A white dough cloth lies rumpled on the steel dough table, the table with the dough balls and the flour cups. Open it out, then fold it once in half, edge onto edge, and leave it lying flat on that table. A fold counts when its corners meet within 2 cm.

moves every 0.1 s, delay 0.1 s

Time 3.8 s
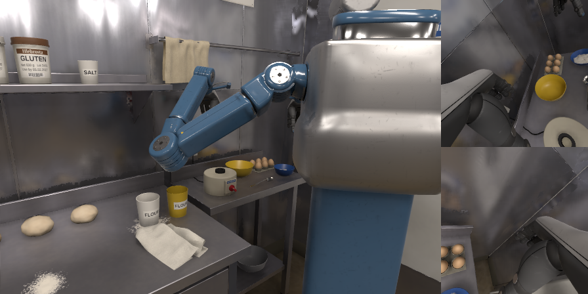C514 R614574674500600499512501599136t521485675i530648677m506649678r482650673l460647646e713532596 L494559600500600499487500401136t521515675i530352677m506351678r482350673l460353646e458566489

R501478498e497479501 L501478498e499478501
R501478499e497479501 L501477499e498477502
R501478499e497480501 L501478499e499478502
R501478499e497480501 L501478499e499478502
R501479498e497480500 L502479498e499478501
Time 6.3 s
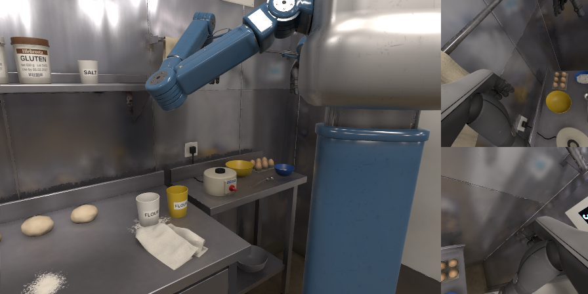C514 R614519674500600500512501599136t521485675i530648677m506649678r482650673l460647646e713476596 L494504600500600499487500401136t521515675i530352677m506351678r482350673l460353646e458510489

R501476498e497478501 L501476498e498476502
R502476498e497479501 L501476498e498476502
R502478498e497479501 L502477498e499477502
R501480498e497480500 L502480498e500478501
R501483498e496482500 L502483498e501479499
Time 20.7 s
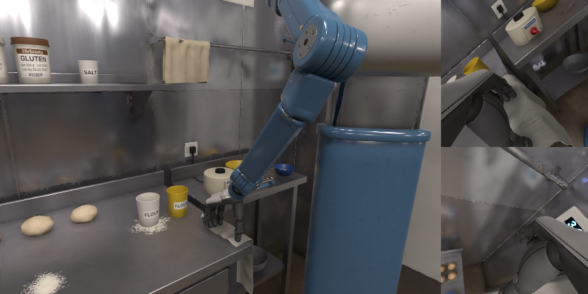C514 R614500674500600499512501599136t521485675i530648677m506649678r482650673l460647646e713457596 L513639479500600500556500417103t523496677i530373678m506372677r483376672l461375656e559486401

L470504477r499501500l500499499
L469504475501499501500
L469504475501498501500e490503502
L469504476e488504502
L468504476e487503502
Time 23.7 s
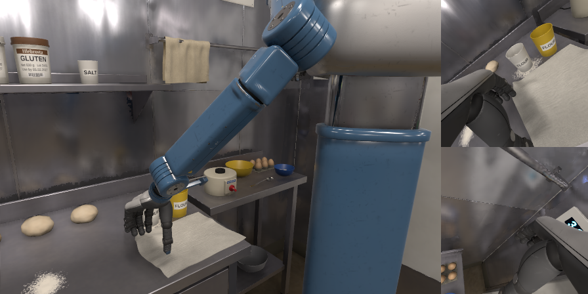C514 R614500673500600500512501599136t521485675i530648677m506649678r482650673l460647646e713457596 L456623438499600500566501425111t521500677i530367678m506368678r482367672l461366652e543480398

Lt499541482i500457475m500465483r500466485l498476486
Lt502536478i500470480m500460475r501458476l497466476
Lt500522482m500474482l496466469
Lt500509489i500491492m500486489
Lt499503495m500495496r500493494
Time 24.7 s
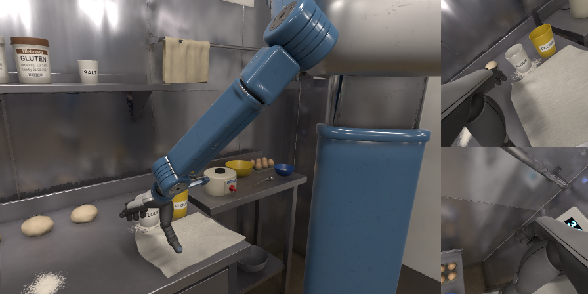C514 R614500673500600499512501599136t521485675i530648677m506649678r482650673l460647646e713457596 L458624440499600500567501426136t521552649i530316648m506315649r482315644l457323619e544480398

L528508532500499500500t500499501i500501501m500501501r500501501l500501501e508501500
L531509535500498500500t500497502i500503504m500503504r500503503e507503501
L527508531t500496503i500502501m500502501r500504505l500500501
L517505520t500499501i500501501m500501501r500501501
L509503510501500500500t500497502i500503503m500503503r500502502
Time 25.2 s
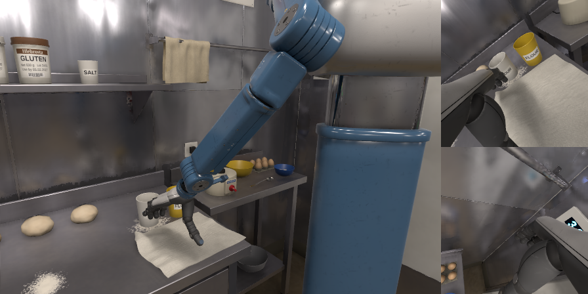C514 R614500674500600499512501599136t521485675i530648677m506649678r482650673l460647646e713457596 L471628455500600500569500428136t521549652i530319652m506319653r483319648l458327624e547480398

L507502507t500495503i500502502m500502501e503504502
L508502507t501500500i500500501m500501501r500501501l500498498e502503501
L507501507t500499500i500500501r500501501l500499500e498501500
L508502507t500494504i500505503m500502502e497500500
L508502507500499500500t500499501i500502502m500500501e502503502
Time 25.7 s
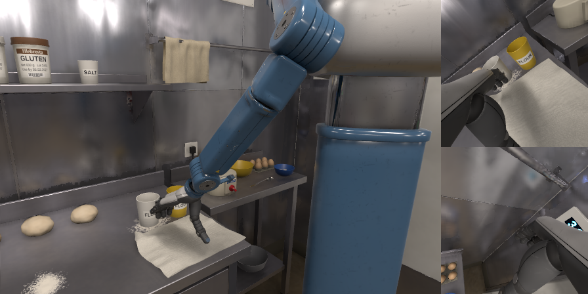C514 R614500673500600499512501599136t521485675i530648677m506649678r482650673l460647646e713457596 L476630462499600500569501428136t521545654i530321654m506321654r483321651l458326622e547481398

L508502507t501500500l500498498e510508504
L511505512t500502499i500500501m500502503r500501501l500501502e527520510
L516512518500499500500t500498502i500501500m500501500e539530517
L516517518t500500501i500501501m500503502e529529518
L509519511e506519512
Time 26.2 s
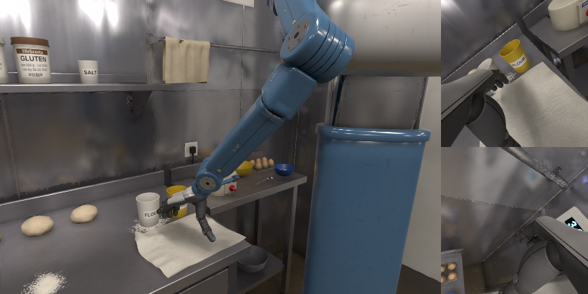C514 R614500673500600499512501599136t521485675i530648677m506649678r482650673l460647646e713457596 L481633468500600501570501429136t521543656i530324657m506323657r483323652l458327624e556488402

L502518505t500501499e489510506
L499517502e484507504
L498515501e485506504
L498514500e487507505
L500510500e493506505
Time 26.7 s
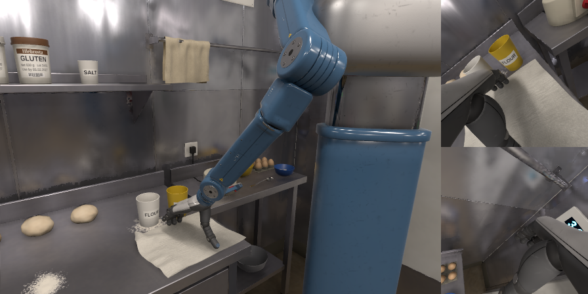C514 R614500673500600499512501599136t521485675i530648677m506649678r482650673l460647646e713457596 L483642472499600500570501429136t521543656i529324657m506324658r483323652l458328625e552493405

Le500504503
Lt500499500i500501500r500502502l501501501e501502501
Lt500497502i500503501r500505505l502504504
Lt500494504i500504502m500503501r499506505l502505505
Lt500493505i500504502
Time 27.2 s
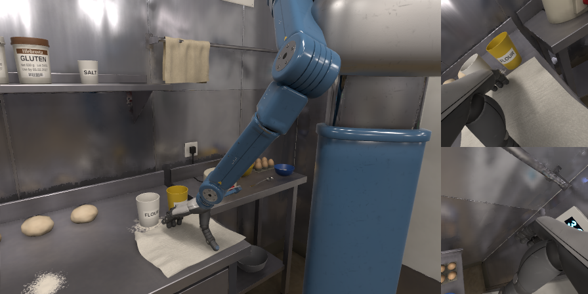C514 R614500674500600499512501599136t521485675i530648677m506649678r482650673l460647646e713457596 L483645473499600500570501429136t521545654i529326658m505323657r483325655l459329627e550495406

Le499501501
Ll500501501e497500500
Lm500502502r500501501e496500500
Lt501496502i500501501e496500500
Lt501497502e495500500
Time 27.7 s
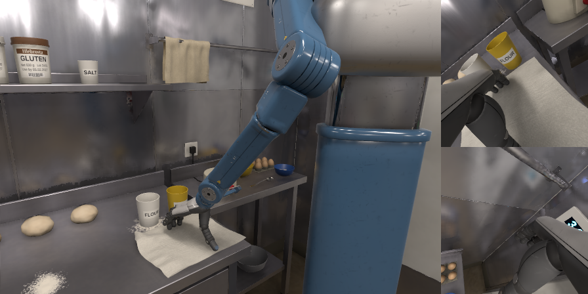C514 R614500673500600499512501599136t521485675i530648677m506649678r482650673l460647646e713457596 L483644473500600500570500429136t521543656i529328659m505324657r482330658l460333631e550495406

Lt501498501i500500501
Lt501499501e497501501
Ll500501501e498501501
Lr500500501e498501501
L501503498500499500500t500499501m500501501
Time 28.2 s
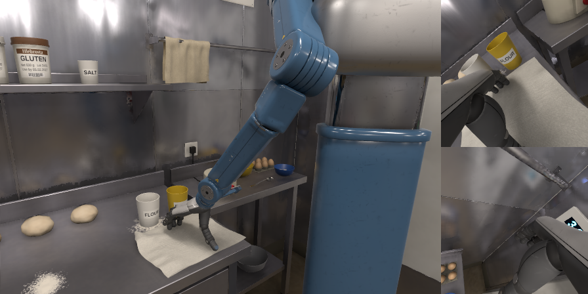C514 R614500673500600500512501599136t521485675i530648677m506649678r482650673l460647646e713457596 L483644473499600500570501429136t521543655i529328659m505324658r482330659l460334631e549494406

Li500499500e499502501
Lt500499501
Lr500501500
Le497501500
Le497500500
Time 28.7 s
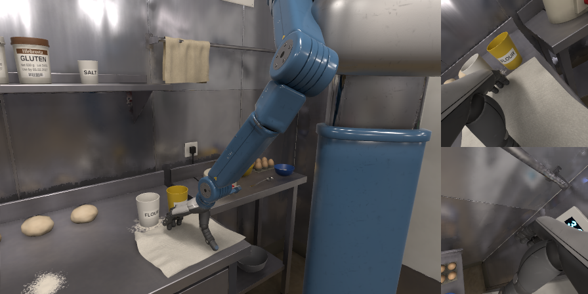C514 R614500674500600499512501599136t521485675i530648677m506649678r482650673l460647646e713457596 L483644473499600500570501429136t521543655i529327659m506324658r482330659l460334632e549494406

Le496500500
Le496500500
Le495500500
Le495500500
Le495500500
Le494500500
Le494499500
Le494499499
Le493499499
Le493499499
Le492499499
L501502498e491498499
Le490498499
Le491498499
L501502497500498500500e492498499
L501502491500492500500e494496498
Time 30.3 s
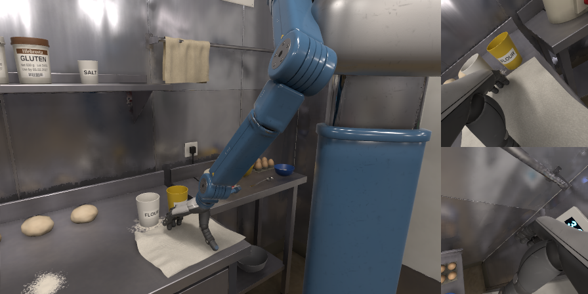C514 R614500673500600499512501599136t521485675i530648677m506649678r482650673l460647646e713457596 L483644473499600500570501429136t521543655i529327659m506324658r482330659l460334632e548494406

L501502485500487500500t501499500e495494497
L500502480501481501500e493492495
L499502478501477501500e487490494
L498502478501475501500e478487493
L497502481502475501500e474488494
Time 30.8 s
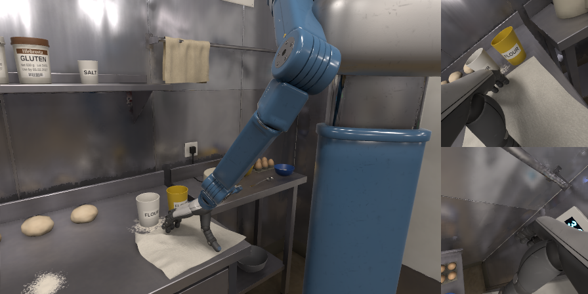C514 R614500674500600499512501599136t521485675i530648677m506649678r482650673l460647646e713457596 L484644469500600499578500437136t521543655i530325658m506321657r482329658l460334632e550493405

L497502485502478500500i500502501e472490496
L498502489501482500500e480495499
L499502491500484500500e494501502
L500502492499484500500e502505503
L501502494499484500500e505507504
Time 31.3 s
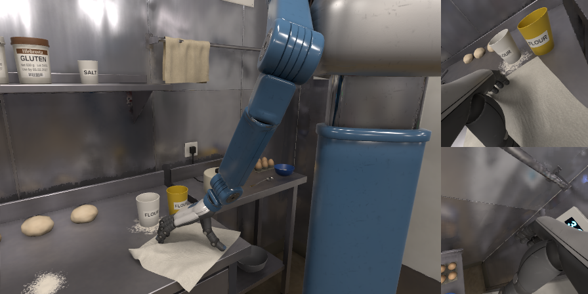C514 R614500673500600500512501599136t521485675i530648677m506649678r482650673l460647646e713457596 L482644462500600501595500469136t520544655i530327659m506324658r482330659l460334632e540488403

L501502495500484500500e505508504
L500502496500484501500e505509505
L500502498500484500500e505510506
L500502500500485500500e504511506
L500503501500485500500e498510506
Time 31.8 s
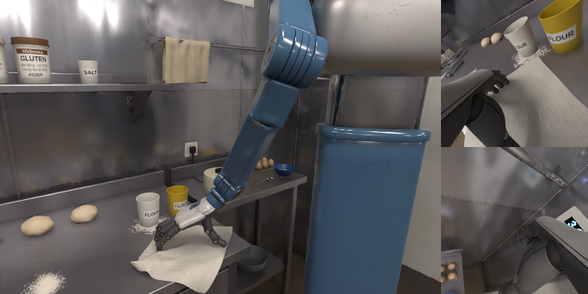C514 R614500674500600499512501599136t521485675i530648677m506649678r482650673l460647646e713457596 L482644460500600500600500497136t520543655i530327659m506324658r482330659l460334632e543491404

L501502502500484500500e492509507
L502503502500484500500
L503503502500484500500
L505502502500484500500e506514509
L507503502500484500500e497511508
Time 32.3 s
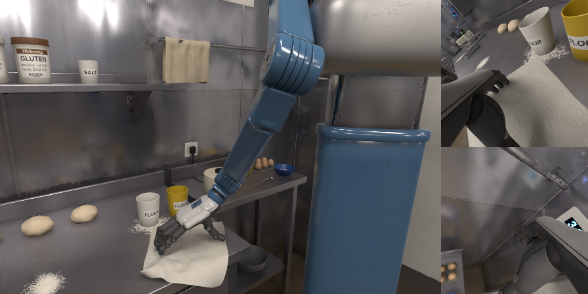C514 R614500674500600499512501599136t521485675i530648677m506649678r482650673l460647646e713457596 L482644462500600501597500524136t520543655i530327659m506324658r482330659l460334632e543495407

L507503502500484500500e494510508
L508502502499484500500e502512509
L509503501499484500500e508514510
L512503498500484500500e503510508
L515503494500486500500e499505504
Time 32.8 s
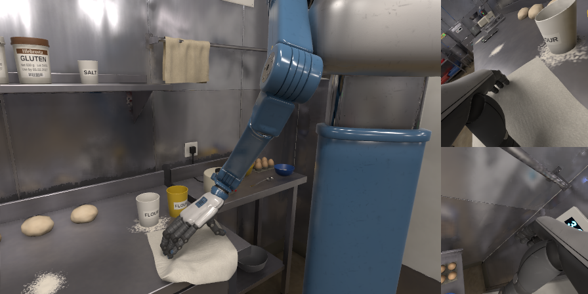C514 R614500673500600500512501599136t521485675i530648677m506649678r482650673l460647646e713457596 L485644463499600500587501550136t520543655i530327659m506324658r482330659l460334632e544499411

L517503486500492500500e501499499
L519503480e496492493
L521503475500499500500e495488491
L521503474e502489492
L522503473e509490493
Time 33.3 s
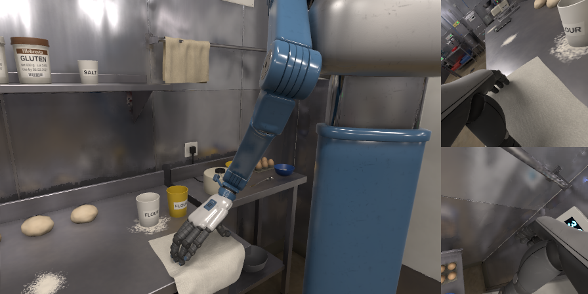C514 R614500674500600499512501599136t521485675i530648677m506649678r482650673l460647646e713457596 L491644458499600500580501561136t522544655i530327659m506324658r482330659l460334632e542496408

L521503474e501490493
L518503478e493491494
L514503483e496494496
L508503490
L504503495
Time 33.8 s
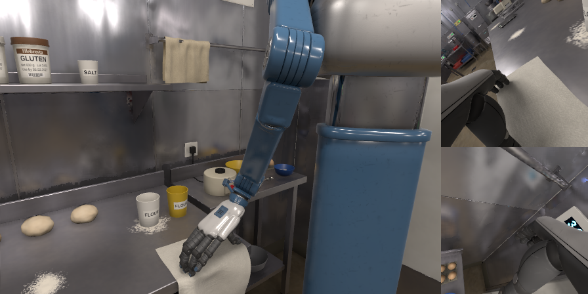C514 R614500673500600499512501599136t521485675i530648677m506649678r482650673l460647646e713457596 L501644445499600500579501561136t522544655i530327659m506324658r482330659l460334632e542490404

hold
hold
hold
hold
hold
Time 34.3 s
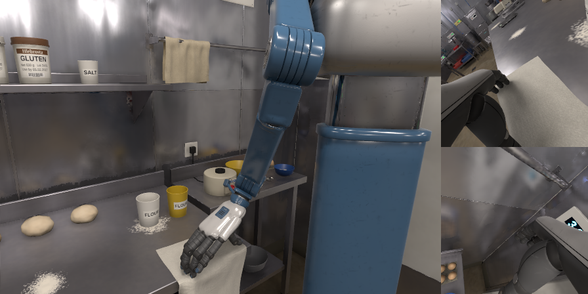C514 R614500674500600499512501599136t521485675i530648677m506649678r482650673l460647646e713457596 L501644444499600500579501561136t522544655i530327659m506323658r482330659l460334632e542490404

hold
hold
hold
hold
hold
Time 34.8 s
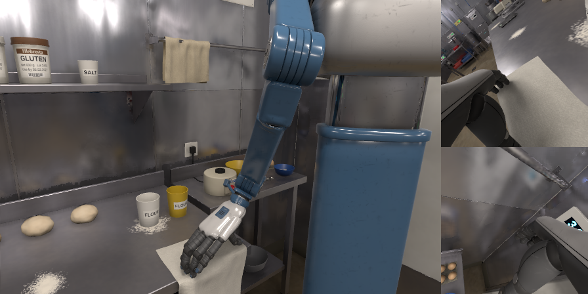C514 R614500674500600499512501599136t521485675i530648677m506649678r482650673l460647646e713457596 L501644444499600500579501561136t522544655i530327659m506323658r482331659l460334632e542490404

hold
hold
hold
hold
hold
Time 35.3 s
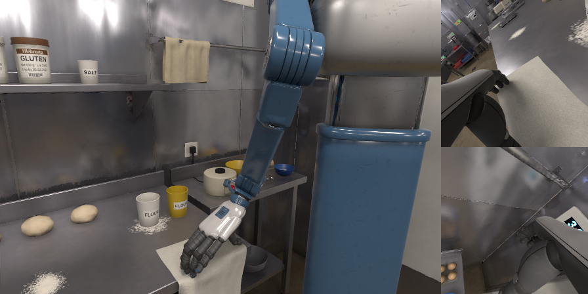C514 R614500674500600499512501599136t521485675i530648677m506649678r482650673l460647646e713457596 L501644444499600500579501561136t522544655i530327659m506323658r482331659l460334632e542490404

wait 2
L501503499
L495503506
L487503514
L480503522t501499501
L477503526e482514513
L475503527e480514514
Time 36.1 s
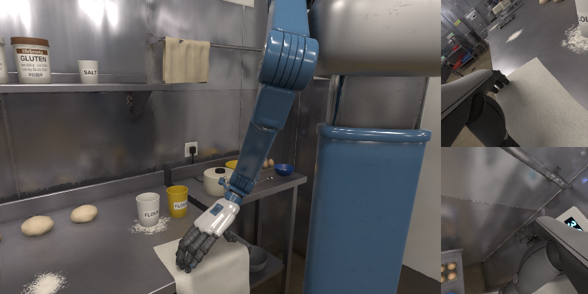C514 R614500673500600500512501599136t521485675i530648677m506649678r482650673l460647646e713457596 L496644451499600500579501561136t520544655i529326659m505324658r481330659l460334632e539492406

L475503527e481514514
L476502526e483514514
L477502525500501500500e482512514
L479502520500506500500
L482502513500512500500
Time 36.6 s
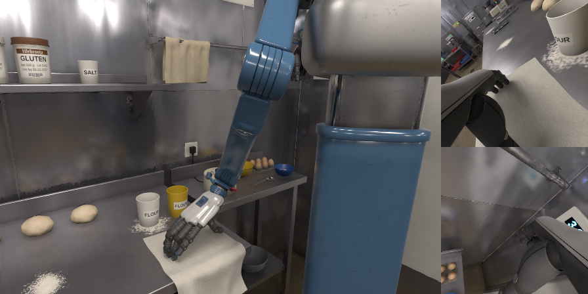C514 R614500674500600499512501599136t521485675i530648677m506649678r482650673l460647646e713457596 L483644464499600499580501560136t520545654i529326659m505324658r481330659l460334632e529498412

L489502503501515500500t501497502
L495502496501516500500i500501501e486488495
L501502490501516500500e482485495
L502502490501516500500e483486496
L503503489500516500500e489487496
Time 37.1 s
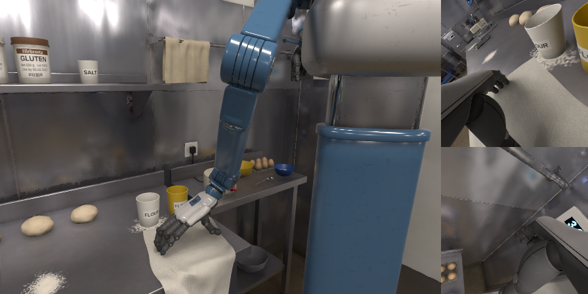C514 R614500673500600499512501599136t521485675i530648677m506649678r482650673l460647646e713457596 L479644465500600499593501537136t522544655i529326659m505325659r482330659l460334632e520493412

L503503489500516500500t500498501e493490496
L503503489501515500500e495490495
L503503491501515500500i501501500e495491496
L503503493501516500500e495493497
L502503494500516500500e495493498
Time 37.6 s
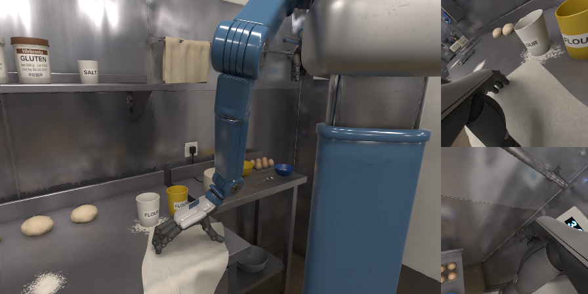C514 R614500674500600499512501599136t521485675i530648677m506649678r482650673l460647646e713457596 L480644460500600500599500511136t522544655i529326659m505324658r482330659l460334632e515486409

L502503495500516500500e495494499
L502503496501516500500e495495500
L502503498501516500500e494496500
L501503500501516500500t499499501
L500503502501516500500
